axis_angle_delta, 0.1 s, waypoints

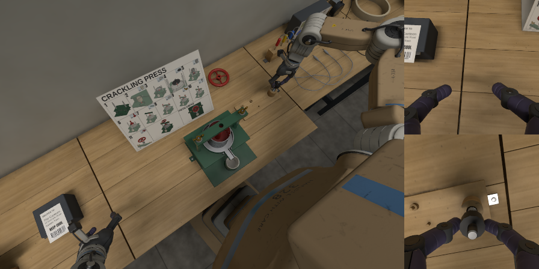R 362 -518 96, 0 0 -100, -41 -91 0, 26, tips 0 -21 146, 0 22 146. L 393 369 201, 50 -4 -87, -7 -100 0, 52, tips 0 35 146, 0 -34 147. Base. Camera 232 109 855, 24 -24 -94, -69 -73 1

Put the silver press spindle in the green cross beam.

right position: 0.1 0.0 1.5; rotation: 0.14 -0.12 -0.98 0.9; gripper: 1.1; thumb: 0.0 1.6 -0.6; index: 0.0 -2.3 -0.9
left position: 0.0 0.0 0.0; rotation: -0.97 -0.24 -0.07 0.1; gripper: 5.3; thumb: 0.0 0.0 0.0; index: 0.0 -0.1 0.0
base: 0.0 0.0 0.0
